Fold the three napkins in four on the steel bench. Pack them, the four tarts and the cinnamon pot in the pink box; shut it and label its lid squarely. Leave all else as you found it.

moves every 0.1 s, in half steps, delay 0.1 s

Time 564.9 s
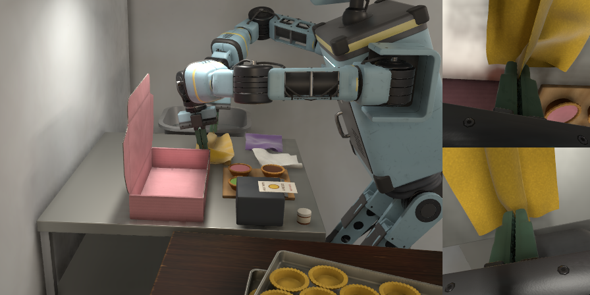C521 R493639660500600495400500505002e535552719 L486638605520597488598479495002e516569547

R496516501 L494520501
R494514501 L494518501
R496514499 L494516499
R498512500 L496514499
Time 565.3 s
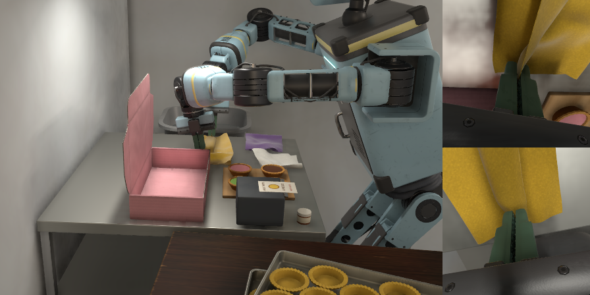C521 R492642660500600495400500505002e534553718 L485641605520597488598479495002e516571548

R498508500 L498510500
L498506500
R500502500
L500502500
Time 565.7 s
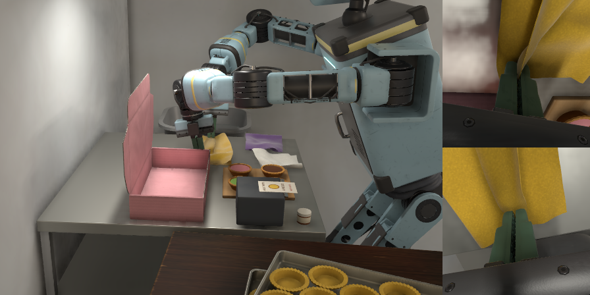C521 R492644660500600495400500505002e534554717 L484643605520597488598480495002e516573549

L502502500500500498500
L500500500
hold
hold
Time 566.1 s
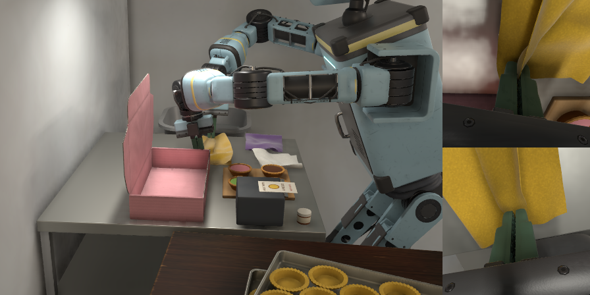C521 R492644660500600495400500505002e534554717 L484643605520597488598479495002e516573549

R504502501502500498500
R508502502504500499500 L500502498
R512500501506500499500
R514500501 L500504498
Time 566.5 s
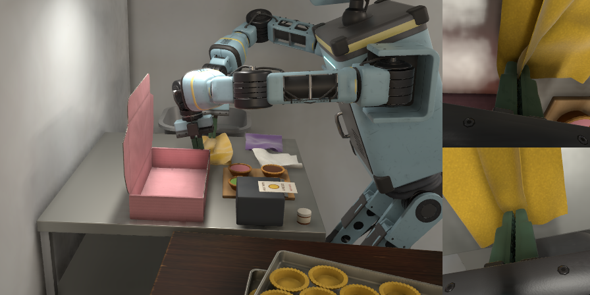C521 R494644660500600498400500505002e534554717 L484644605520597488598479495002e516573549

R512500501504500501500 L500502498
R508500502504500501500 L501502496
R504502501 L499502496
R502504500
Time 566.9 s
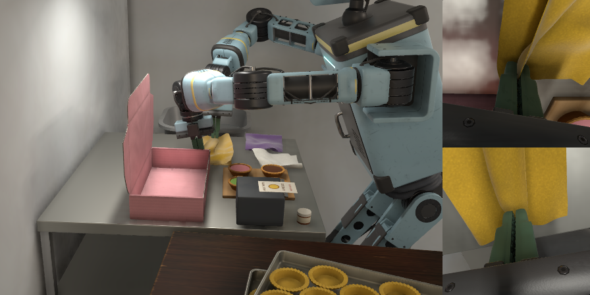C521 R495644660500600500400500505002e534553717 L484644605520597488598479495002e516573549

R502506500
R502508502
R502508502
R502508502500500498506
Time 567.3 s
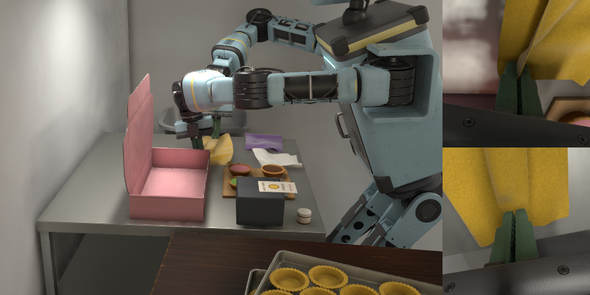C521 R496645660500600500400500504002e534553716 L484644605520597488598479495002e516573549

hold
hold
hold
R500504502502502500507
hold
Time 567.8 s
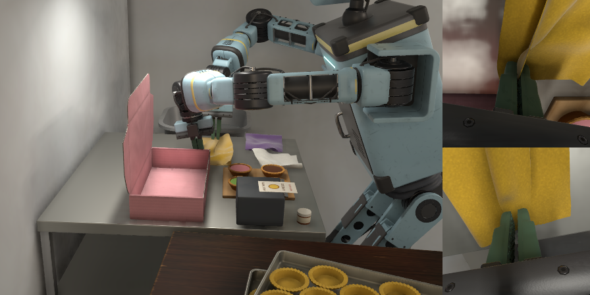C521 R496645660500600499400500504006e533554716 L484644605520597488598479495002e516573549

R500504502500500500506 L500500500500500500510
L500500500500500500506
R500504500500500500507
L498500502
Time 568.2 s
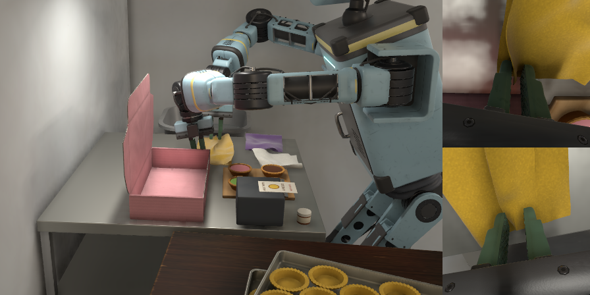C521 R496645660500600500400500505019e533554716 L484644604520597488598479495011e516573548

R500504500 L498500502500500500507
hold
hold
hold
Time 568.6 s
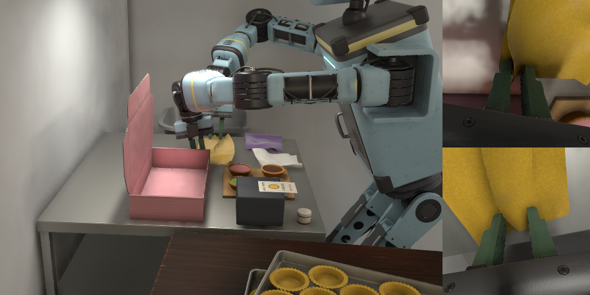C521 R496645660500600500400500505025e533554716 L484644605520597488598479495012e516573549

R500504500500500500506 L500500500500500500507
hold
L498502500
hold
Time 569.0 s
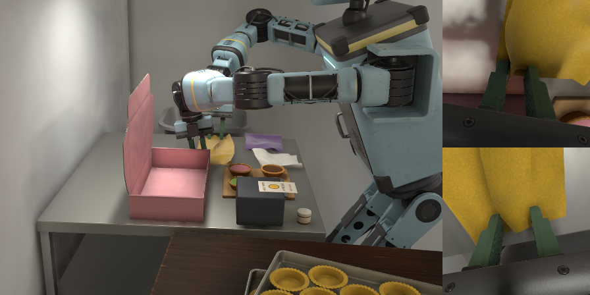C521 R496645660500600500400500505031e533554716 L484644605520597488598479495019e516573549

R500504500500500500507 L500500500500500500507
hold
R498504500500500500506 L498502500
hold
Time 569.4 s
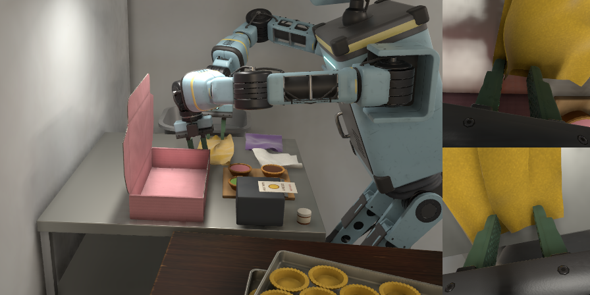C521 R496645660500600500400500505038e533554716 L484644605520597488598479495026e516573549

L500500500
L500498500
hold
hold
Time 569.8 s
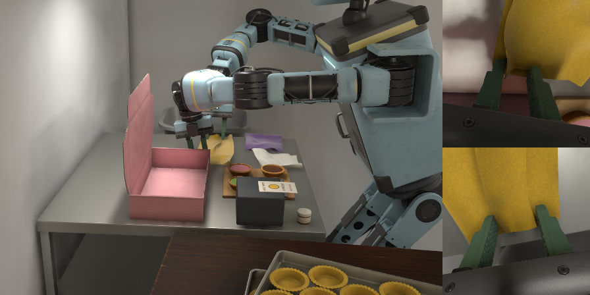C521 R496645660500600500400500505044e533554716 L484644605520597488598479495026e516573549

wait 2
R500506500
R500508500500500502500
R500510500
hold
R498512500500500502504
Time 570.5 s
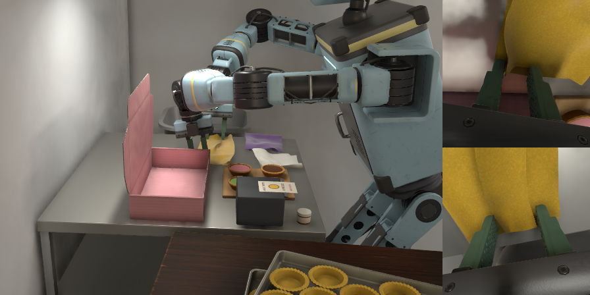C521 R496645660500600500400500505044e533554716 L484644605520597488598479495026e516573549

hold
R502512500502500502504
hold
R502514500500500500504
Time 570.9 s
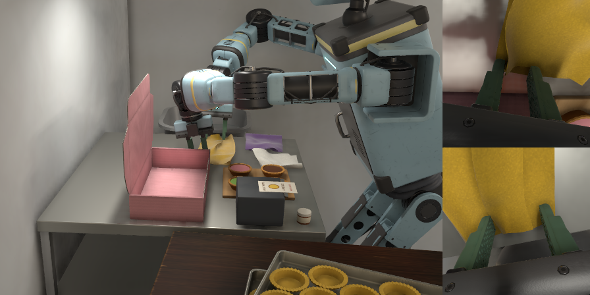C521 R495645660499600500400499505051e533554716 L484644605520597488598479495026e516573549

hold
R502514502500500500504
hold
R502512500502500502504
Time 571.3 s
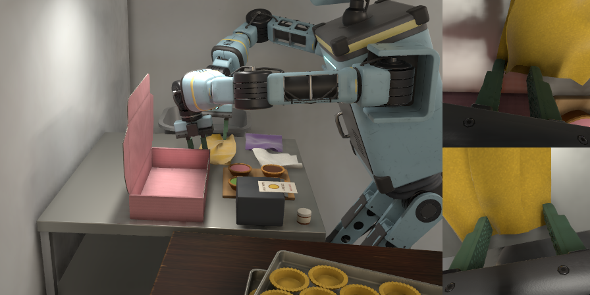C521 R495645660500600500400500505059e533554716 L484644604520597488598479495026e516573549

hold
R503514503500500502503
hold
R503514503500500500505
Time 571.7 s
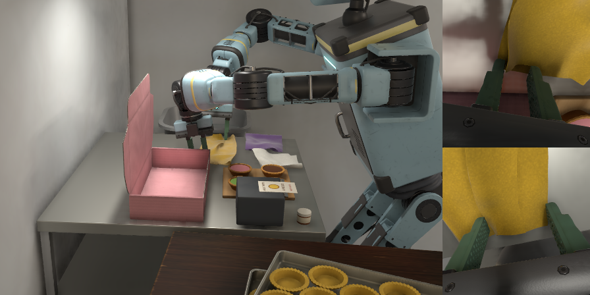C521 R495645660499600500400499505065e534554717 L484644604520597488598479495026e516573549

hold
R502512500502500502504
hold
R502512500502500502504
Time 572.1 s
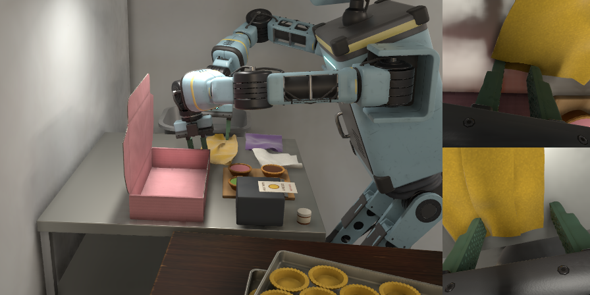C521 R496645660499600500400499505073e533554717 L484644605520597488598479495026e516573549

hold
R502514502500500502503
hold
hold
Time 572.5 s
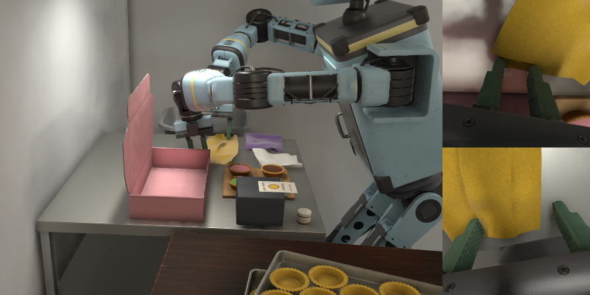C521 R496645660499600500400499505079e533554717 L484644604520597488598479495026e516573549

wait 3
R502506502 L498494502500500500503
R502498502502500500500e500490498 L496488501500500500506
R500486500e502482498 L496482501
R498472498500498500500 L498478500
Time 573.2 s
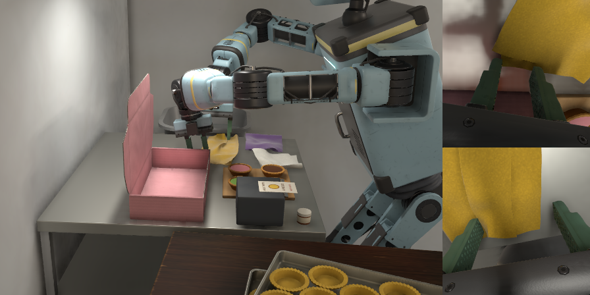C521 R496645660500600500400500505080e534552716 L483642605520597488598479495032e516572549

R500466500 L498474500
R500466500 L500472500500500500510
R500464500 L502468500502500502500
R504462499 L506466501502500502508
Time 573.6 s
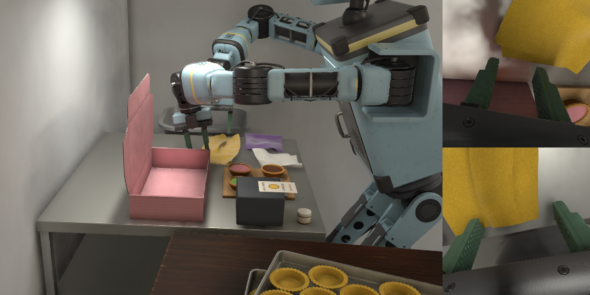C521 R496637660500600500400500505080e535549718 L483636605520597488598479495042e516569547

R507456497 L510460500503500505500e500470480
R507452497 L514456501504498509507
R509448498 L518452502506498511500
R509448498 L522450503508500512508
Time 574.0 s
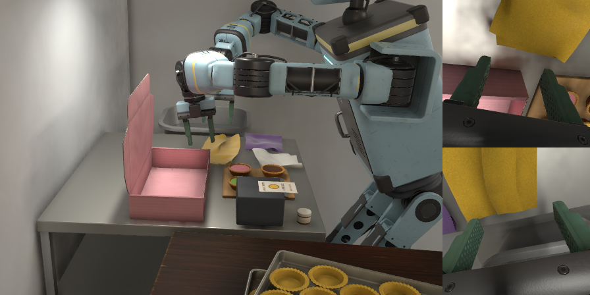C521 R497627659500600500400500504080e538544719 L486627605515599491599485495057e516562542

R509448496e514468503 L520450502508500512500
R511452496 L520452502506500511507
R511456496 L520456502506500510500
R509460498 L518462504506500510508e507472477
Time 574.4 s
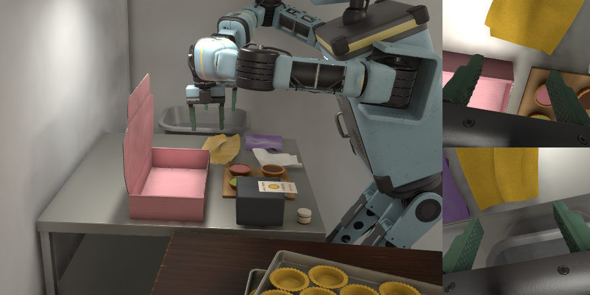C521 R499618659500600500400500504080e540539720 L489617605506600496600493495072e516557536

R506470499 L514472503505498507500
R504480499 L510480502503498505500
R502490498 L506490501502500502500
hold
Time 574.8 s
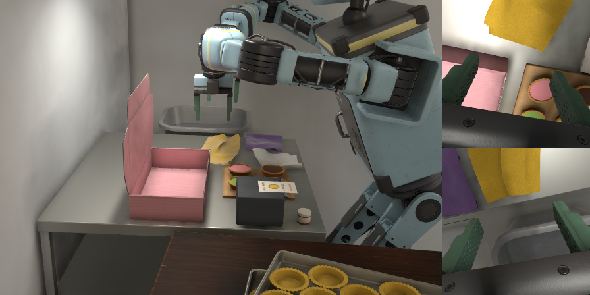C521 R501610658500600500400500505080e542536721 L493610606500600500600500495080e518552532

L500500500
hold
R500504502500502500496
R500516502
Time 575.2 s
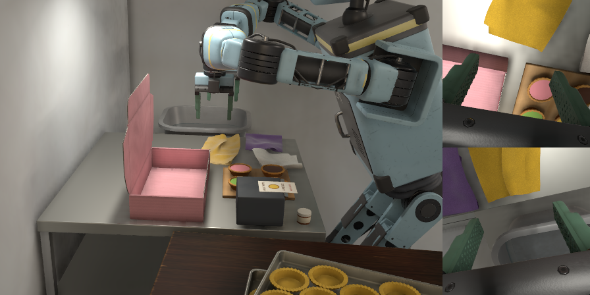C521 R501610658500600500400500505078e542536721 L493610606500600500600500495080e518552532

R500530500500504500496
R500544500500506498500
R500552502500506498495e489518495
R500556502500506500500e489520495
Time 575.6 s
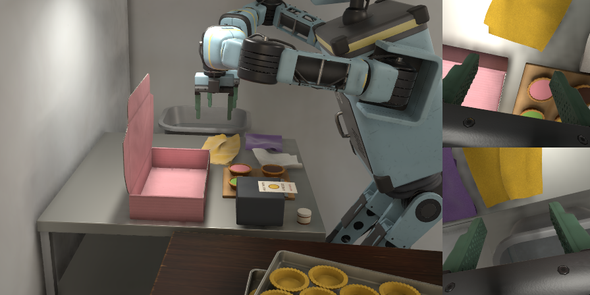C521 R500619659501600500400501509067e540540720 L493610606500600500600500495080e518552532

R500560502500508500496e489520495
R502560500500508500500
R500554500500506500495
R500550502
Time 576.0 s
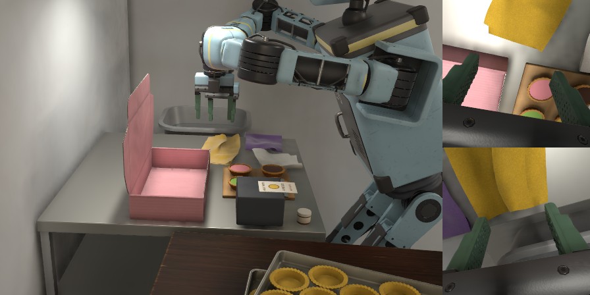C521 R501630659501600500401501514058e538544719 L493610606500600500600500495080e518552532

R500544502500502500500
R500536500
R500528500
R500524500
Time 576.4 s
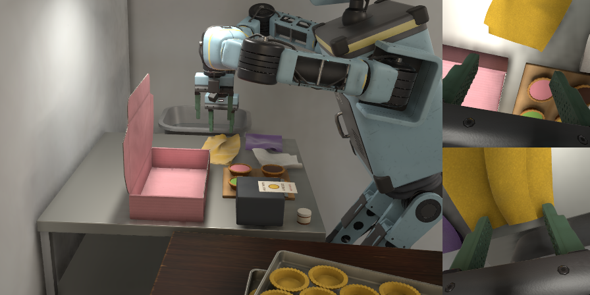C521 R501639659502600500401501515058e536549718 L493610606500600500600500495080e518553532

R500522500
R500522500e495508495
R500518500e495502493
R500516500
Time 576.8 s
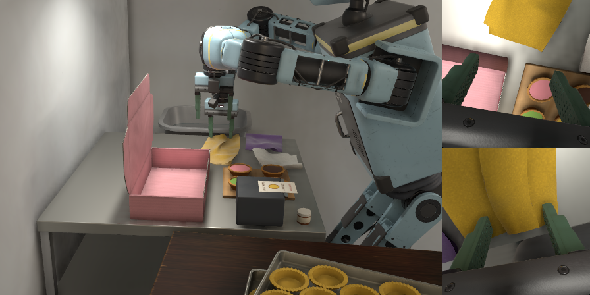C521 R501644659502600500401501515058e534552717 L493610606500600500600500495080e518552532

R500516500
R500514500
R500512500
R500514500
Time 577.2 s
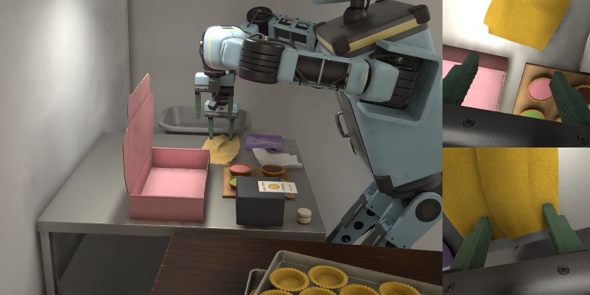C521 R501645659501600500401501515058e534552717 L493610606500600500600500495080e518552532

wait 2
R502514500498502500504
R504514501498502500508
R506514501500500500500
R508514502500500500504
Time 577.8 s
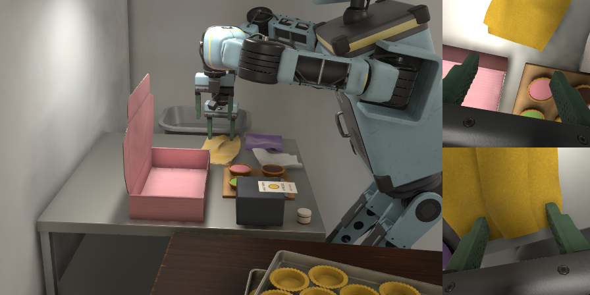C521 R501645659501600500401501516065e534552717 L493610606500600500600500495080e518552532

R508514502
R508514502500500500505e502516509
R508514502
R508514502500500498505
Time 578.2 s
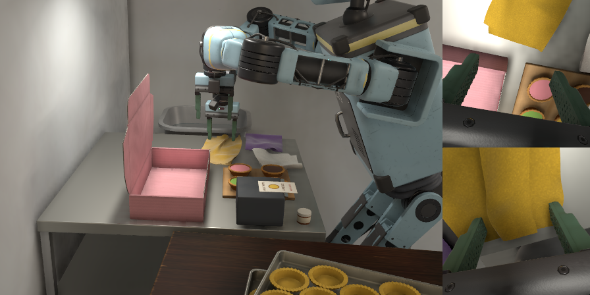C521 R501645659501600500401501515072e534553717 L493610606500600500600500495080e518552532

R508514502
R508514502500500500504
R510514502
R508514502500500498505
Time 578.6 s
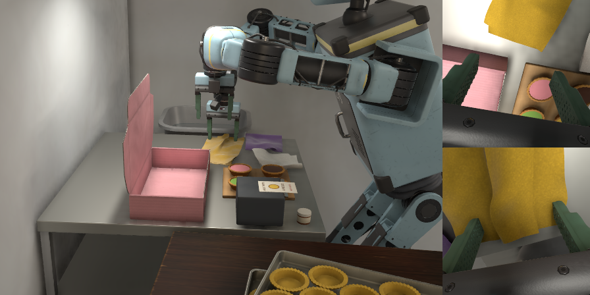C521 R503645658501600499401501515079e535554718 L493610606500600500600500495080e518552532

R508514502
R506514501500500500504
R508514502
R508514502500500498504
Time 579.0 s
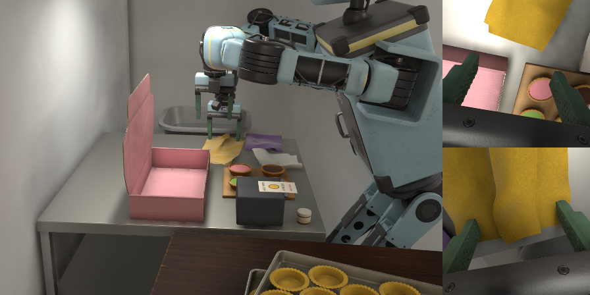C521 R503645658501600500401501515087e535554718 L493610606500600500600500495080e518552532

R508514502
R508514502500500500505
R510514502
R510514502500500498505
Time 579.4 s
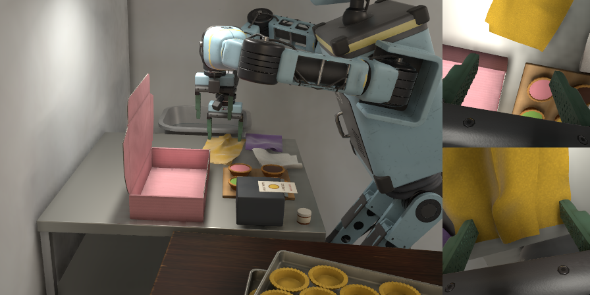C521 R504645658501600499401501515094e535554719 L493610606500600500600500495080e518552532

R508514502
R508514502
hold
hold
